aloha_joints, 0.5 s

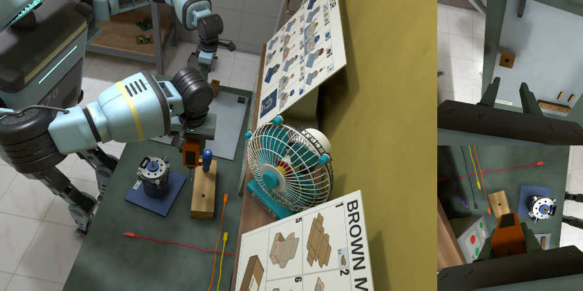R joints 135 14 -107 66 -65 91 -55, 576 -91 289, 1 -1 -100, -97 -24 -1, 42. L joints 105 67 -85 105 88 -90 44, 467 377 132, 0 0 -100, 9 -100 0, 40. Torso joints 454. Base. Camera 728 -528 943, -11 58 -81, 95 30 9
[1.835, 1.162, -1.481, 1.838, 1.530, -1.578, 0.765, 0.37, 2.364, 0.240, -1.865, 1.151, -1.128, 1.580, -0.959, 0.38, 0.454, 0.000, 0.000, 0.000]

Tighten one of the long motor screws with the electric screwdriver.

[1.833, 1.161, -1.483, 1.836, 1.529, -1.576, 0.764, 0.37, 2.484, 0.325, -1.834, 1.472, -1.052, 1.562, -0.737, 0.26, 0.454, 0.000, 0.000, 0.000]
